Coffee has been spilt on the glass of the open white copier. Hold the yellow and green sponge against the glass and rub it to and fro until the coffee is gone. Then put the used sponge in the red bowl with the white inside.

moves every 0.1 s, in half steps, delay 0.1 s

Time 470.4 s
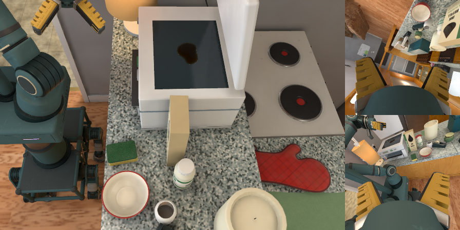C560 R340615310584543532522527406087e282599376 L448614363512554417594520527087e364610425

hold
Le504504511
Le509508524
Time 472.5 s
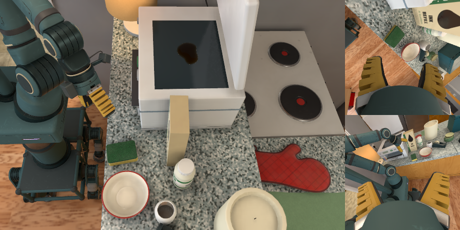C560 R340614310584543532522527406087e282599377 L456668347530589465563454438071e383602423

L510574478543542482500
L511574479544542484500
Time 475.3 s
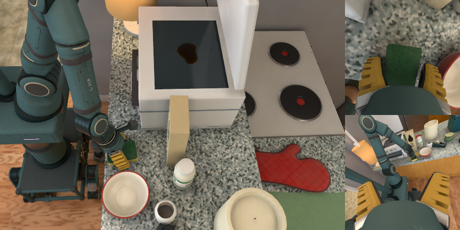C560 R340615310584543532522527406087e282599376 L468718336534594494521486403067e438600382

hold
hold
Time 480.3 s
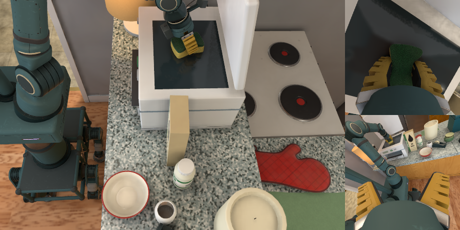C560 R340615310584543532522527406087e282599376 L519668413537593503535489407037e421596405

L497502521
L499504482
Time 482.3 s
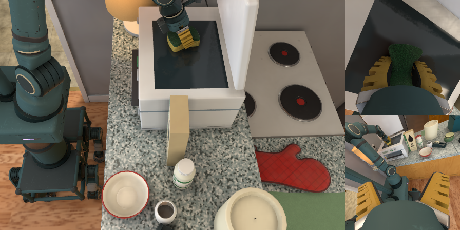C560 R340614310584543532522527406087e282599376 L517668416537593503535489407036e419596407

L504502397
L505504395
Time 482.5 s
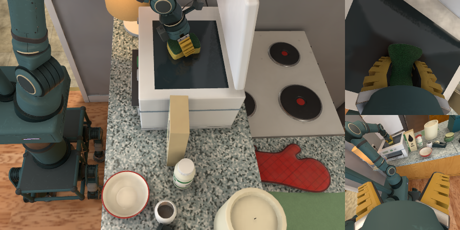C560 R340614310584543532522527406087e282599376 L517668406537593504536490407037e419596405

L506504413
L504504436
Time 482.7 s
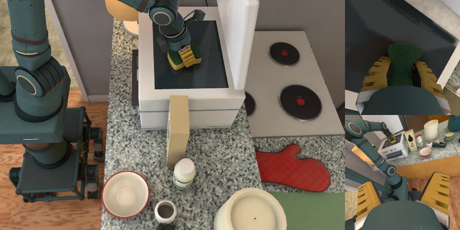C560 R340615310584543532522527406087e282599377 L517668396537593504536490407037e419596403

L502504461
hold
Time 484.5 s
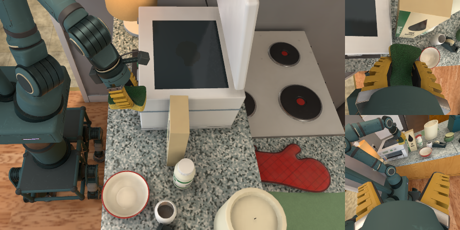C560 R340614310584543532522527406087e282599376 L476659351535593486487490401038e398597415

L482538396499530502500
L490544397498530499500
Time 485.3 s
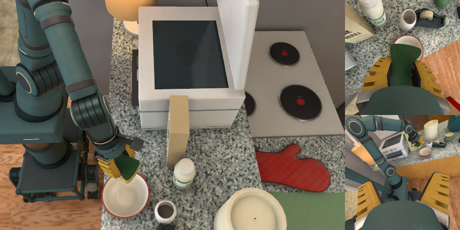C560 R340615310584543532522527406087e282599377 L473681311524593473446490416038e426596394

L500564454
L499548471
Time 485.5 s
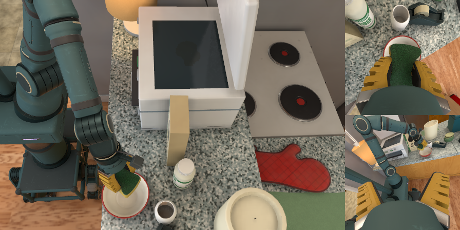C560 R340615310584543532522527406087e282599377 L473689305523593472442490419038e433598387

L499524488
hold
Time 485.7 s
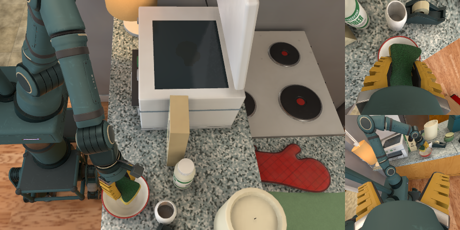C560 R340615310584543532522527406087e282599377 L473693302523593472441490420038e437600383

hold
hold
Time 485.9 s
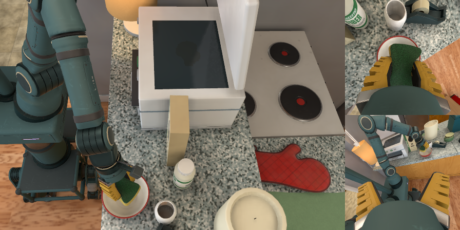C560 R340614310584543532522527406087e282599376 L472694302523593471441490420038e438600382

L504516495
L508532492
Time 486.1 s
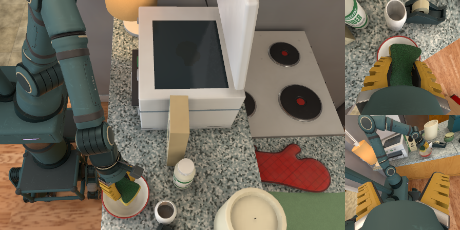C560 R340614310584543532522527406087e282599376 L472694302523593471441490420038e438600382

L508554492
L504562495
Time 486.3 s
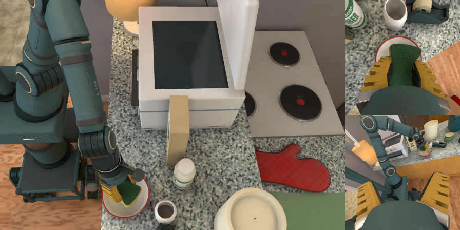C560 R340614310584543532522527406087e282599376 L473698301523593471442490419038e440601380

L501556498
L500544500500502500526
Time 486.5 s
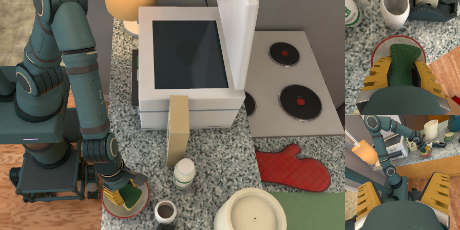C560 R340615310584543532522527406087e282599376 L474705301523593472442490419038e443603376

L500532500
L500524500
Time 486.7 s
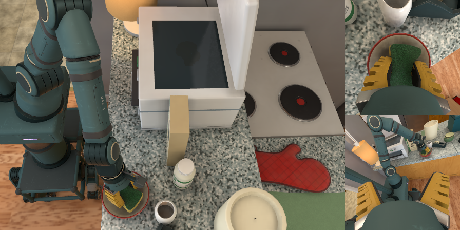C560 R340614310584543532522527406087e282599376 L474709301523593471441490420038e446605374

L500514500
hold
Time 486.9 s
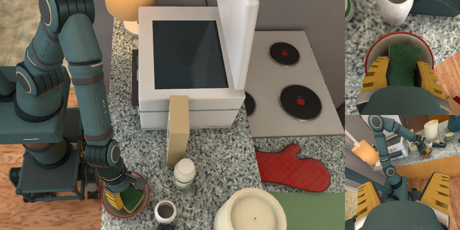C560 R340615310584543532522527406087e282599376 L474712301523593471441490420056e447606373

hold
hold
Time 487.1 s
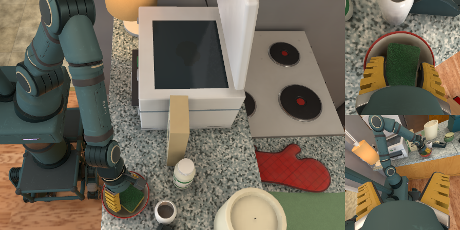C560 R340614310584543532522527406087e282599376 L474712301523593471441490420063e447606372

hold
hold
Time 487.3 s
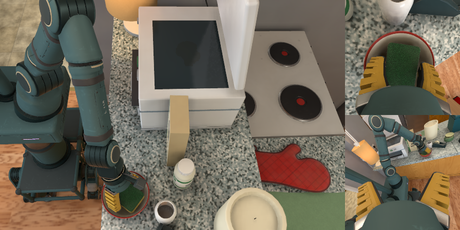C560 R340614310584543532522527406087e282599376 L474712301523593471441490420063e447606372

L499478502
L498454504
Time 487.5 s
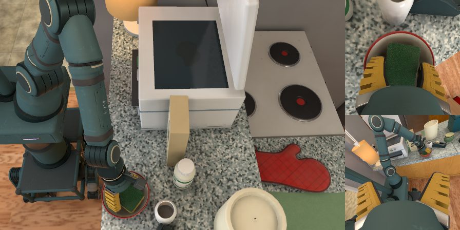C560 R340615310584543532522527406087e282599376 L474712301523593471441490420063e447606372

L495424507
L490406513500498500524
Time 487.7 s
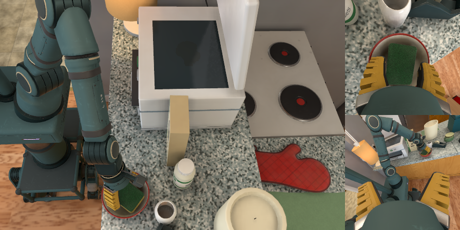C560 R340615310584543532522527406087e282599376 L473705301523593471441490420063e445604375

L486394518
L484400521
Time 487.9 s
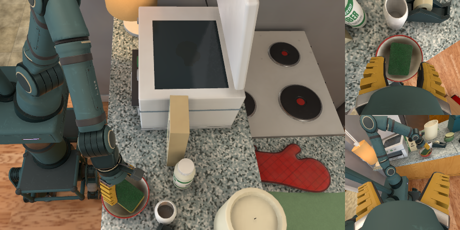C560 R340615310584543532523527406087e282599376 L472695303523593471441490420063e440601380

L486424518
L490446513
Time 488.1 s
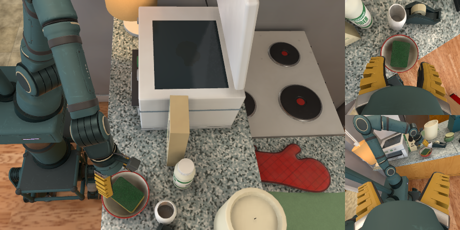C560 R340614310584543532523527406087e282599376 L470684305523593471441490420071e433598386

L495474507
hold
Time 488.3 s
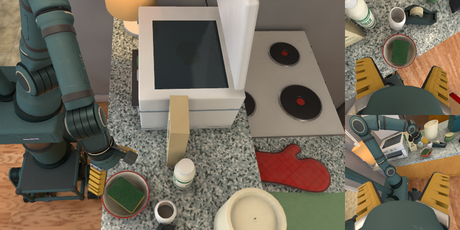C560 R340615310584543532523527406087e282599376 L469680306523593471441490420087e430597390

hold
hold
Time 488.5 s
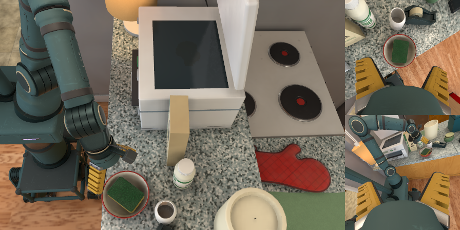C560 R340615310584543532522527406087e282599376 L469679307523593471441490420087e429597391

hold
hold
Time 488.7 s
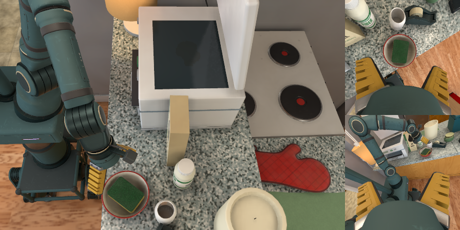C560 R340615310584543532522527406087e282599376 L469679307523593471441490420087e429597391

hold
hold
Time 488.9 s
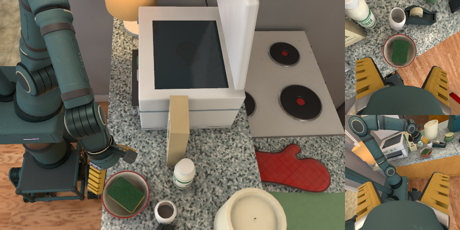C560 R340615310584543532522527406087e282599376 L469679307523593471441490420087e429597391

hold
hold
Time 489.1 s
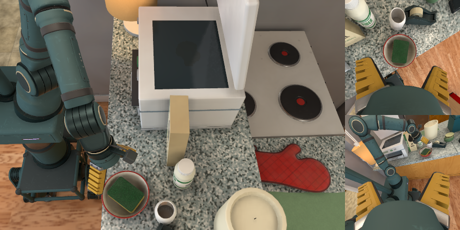C560 R340615310584543532522527406087e282599376 L469679307523593471441490420087e429597391

hold
hold
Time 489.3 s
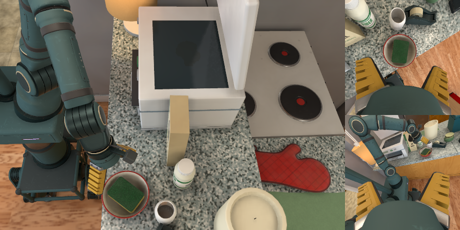C560 R340615310584543532522527406087e282599376 L469679307523593471441490420087e429597391

hold
hold
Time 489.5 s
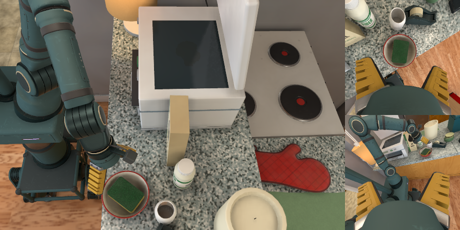C560 R340615310584543532522527406087e282599376 L469679307523593471441490420087e429597391

hold
hold
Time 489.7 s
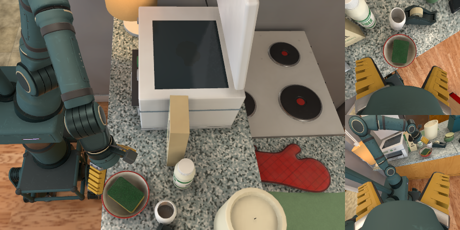C560 R340615310584543532522527406087e282599376 L469679307523593471441490420087e429597391

hold
hold
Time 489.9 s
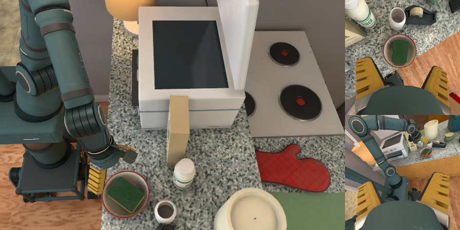C560 R340615310584543532522527406087e282599376 L469679307523593471441490420087e429597391

done
